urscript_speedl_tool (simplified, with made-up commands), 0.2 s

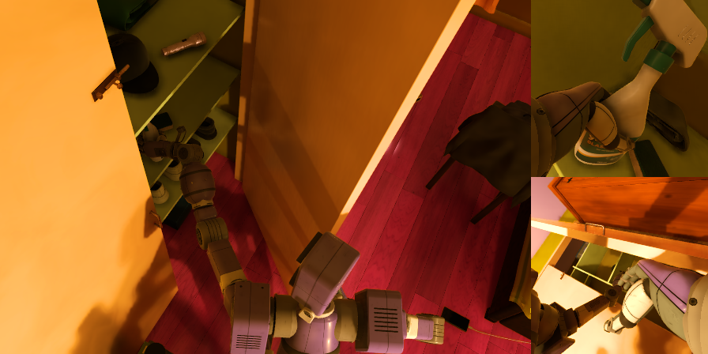R 342 1625 439, -82 -52 -23, -11 -25 96, 73, tips 15 2 124, 21 91 125, 4 91 125, -12 91 121. L -302 1474 965, -33 51 80, 92 -3 40, 53, tips 18 -8 125, 20 -79 127, 5 -74 126, -12 -77 121. Camera 2366, 8 87 48, 100 -9 0

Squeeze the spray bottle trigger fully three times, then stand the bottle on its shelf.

right: speedl(in_tool([0.000, 0.000, 0.000, 0.00, 0.00, 0.00]), a=5)
right: rq_move(60)
right: set_thumb([0.000, 0.000, 0.000])
right: set_index([0.000, 0.000, 0.000])
right: set_middle([0.000, 0.000, 0.000])
right: set_ring([0.000, 0.000, 0.000])
left: speedl(in_tool([0.007, 0.014, -0.009, 0.06, 0.04, 0.14]), a=5)
left: rq_move(108)
left: set_thumb([0.004, 0.022, 0.000])
left: set_index([0.000, -0.012, 0.000])
left: set_middle([0.000, -0.025, 0.003])
left: set_ring([0.000, -0.012, 0.000])
